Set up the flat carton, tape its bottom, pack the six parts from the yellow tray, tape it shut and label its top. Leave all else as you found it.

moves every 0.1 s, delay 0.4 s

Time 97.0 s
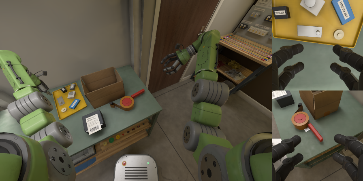C552 R550605380428570499498500600055t518465646i518536647m482535646r482465646e573579309 L350636353500600499568499426049t518533647i518468647m482468647r482532647e402589299 E500552

hold
hold
R492521496500499497500t501498500i500501499m500502500r500498500 L502512498
R483543496500498494500t501493500i500507499m500508500r500492500 L502526498
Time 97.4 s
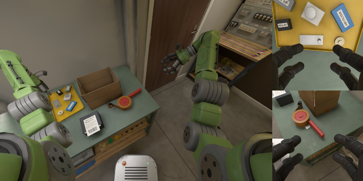C552 R550605380428570499498500600055t518465646i518536647m482535646r482465646e573579309 L350636353500600499568499426049t518533647i518468647m482468647r482532647e402589299 E500552

R478552497500498494500t500487500i500512500m500513500r500487500 L503532498501500500500
R480547497501498494500t500487500i500513500m500513500r500487500 L503528499
R488530497501499496500t500492500 L503518499
hold
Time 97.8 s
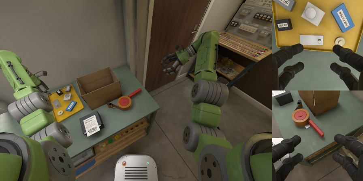C552 R549609380430571498497500600056t518464646i518536647m482535646r482465646e572581308 L350638353500600499568500426049t518533647i518468647m482468647r482532647e402590299 E500552

R502499498
hold
hold
hold
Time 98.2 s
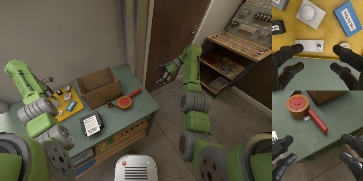C552 R541628379436577496495500600083t519450647i518549647m482549646r482451646e566596306 L351650353500600500568500426049t518533647i518468647m482468647r482532647e404597297 E500552

hold
R501500500 L501499500
hold
hold
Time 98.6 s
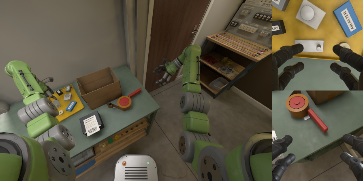C552 R541628379436577497495500600085t519450647i518550646m482550646r482450646e566596307 L351650353500600500568500426049t518533647i518468647m482468647r482532647e404597297 E500552

hold
L501521498500499500500t500494500i500505500m500505500r500495500
L501541498
L501543498500499500500t500494500i500505500m500505500r500495500
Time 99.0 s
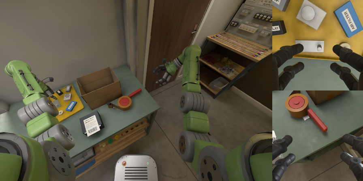C552 R541629379436577497495500600085t519450647i518550646m482550646r482450646e566596307 L351650353500600500568500426049t518533647i518468647m482468647r482532647e404597297 E500552

L500532499t500494500i500505500m500505500r500495500
L501526498t500494500i500505500m500505500r500495500
L501520498t500494500i500505500m500505500r500495500
L501511499t500494500i500505500m500505500r500495500
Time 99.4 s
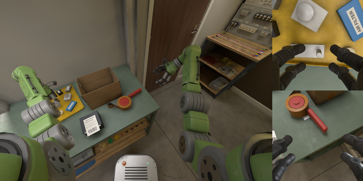C552 R541628379436577497495500600085t519450647i518550646m482550646r482450646e566596307 L351661353501600500568499427039t518528647i518472647m482472647r482528647e404601297 E500552

Lt500494500i500505500m500505500r500495500
Lt500494500i500505500m500505500r500495500
Lt500494500i500505500m500505500r500495500
Lt500494500i500505500m500505500r500499500
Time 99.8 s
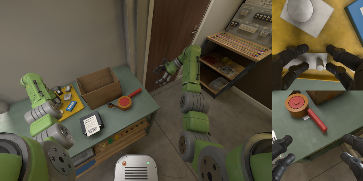C552 R541628379436577497495500600085t519450647i518550646m482550646r482450646e566596307 L351672353500600500569500427026t518520647i518478646m482477647r482522647e404604297 E500552

Lt500494500i500505500m500505500
Lt500494500i500505500m500505500
Lt500494500i500505500m500505500
Li500505500m500505500
